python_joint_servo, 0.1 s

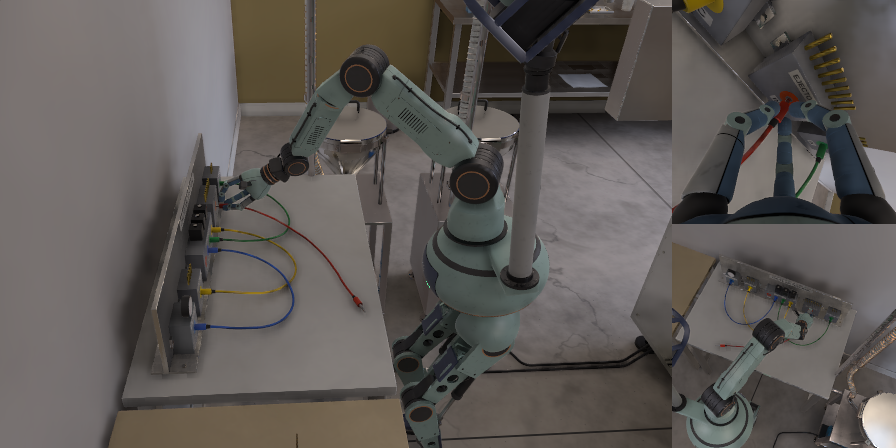R joints 25 41 104 -36 -29 84, 628 -228 915, 80 -8 -60, 21 -89 40, 14, tips 0 -14 151, 13 8 147, -13 8 152. Torso joints 282. Base. Camera 437 1266 1856, -7 -82 -57, -100 7 2
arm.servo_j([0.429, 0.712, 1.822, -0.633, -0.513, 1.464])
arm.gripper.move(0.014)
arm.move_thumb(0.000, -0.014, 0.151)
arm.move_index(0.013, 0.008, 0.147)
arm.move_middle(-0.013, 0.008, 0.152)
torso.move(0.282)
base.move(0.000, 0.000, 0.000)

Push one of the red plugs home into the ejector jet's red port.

arm.servo_j([0.428, 0.716, 1.820, -0.624, -0.520, 1.456])
arm.gripper.move(0.018)
arm.move_thumb(0.000, -0.017, 0.150)
arm.move_index(0.016, 0.009, 0.147)
arm.move_middle(-0.016, 0.010, 0.151)
